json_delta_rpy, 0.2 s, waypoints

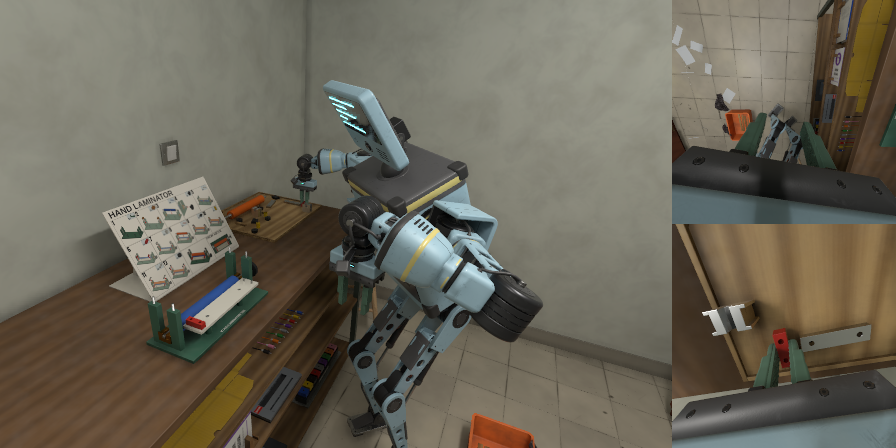R 128 -748 29, 0 -1 -100, 73 -68 1, 15. L 380 338 221, 0 0 -100, 51 -86 0, 48. Base. Camera 710 954 719, -37 -83 -41, -92 39 5

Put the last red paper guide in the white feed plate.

{"right": {"position": {"x": 8.5, "y": 6.7, "z": 26.0}, "rotation": {"roll": 0.0, "pitch": 0.0, "yaw": 1.0}, "grip": 0.00}, "left": {"position": {"x": -0.1, "y": 0.1, "z": 0.0}}, "base": {"forward": 0.1, "left": 0.0, "turn_left": 0.0}}
